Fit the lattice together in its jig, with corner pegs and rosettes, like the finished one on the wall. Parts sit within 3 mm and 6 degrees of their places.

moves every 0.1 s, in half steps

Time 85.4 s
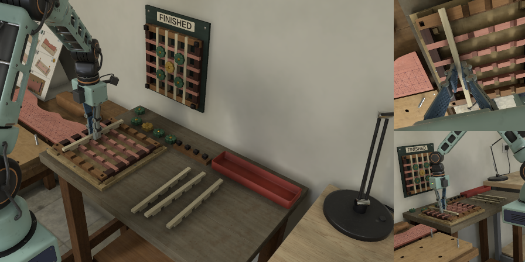C534 R425671499500600500577500436011e419546431

R500508500
R500510500
R500510500
R500510500
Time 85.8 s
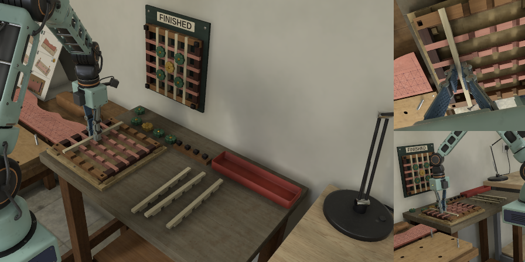C534 R425673499500600500577500436011e419547432

R500508500
R500506500
hold
hold
R500500500
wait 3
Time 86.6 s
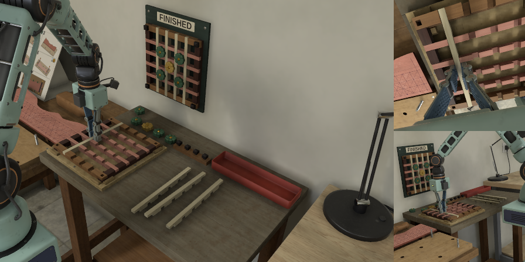C534 R425674499500600500577500436011e420547432

R500500500500500500510
R500500500500500500509
hold
hold
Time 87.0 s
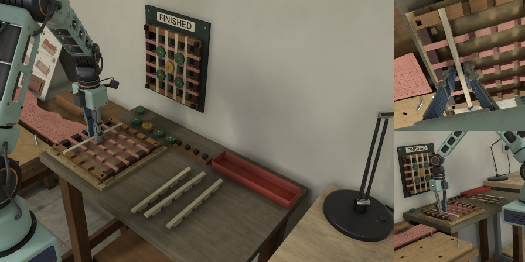C534 R425674499500600500577500436020e420547432

R500496500
R500482500
R506466495
R519450482500500500503
